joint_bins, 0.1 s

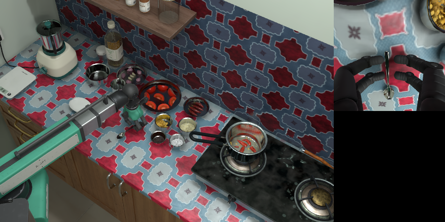R joints 56 69 69 0 -87 89, 403 -522 817, 2 -4 -100, -81 -58 0, 17, tips 18 -17 131, 18 16 131, -18 17 131, -18 -17 131. Torso joints 732. Camera -875 -470 2481, 62 -10 -78, -16 -99 0

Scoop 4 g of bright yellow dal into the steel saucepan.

128 130 130 128 122 128 35 128 128 128 128 128 128 128 128 128 128 128 128 128
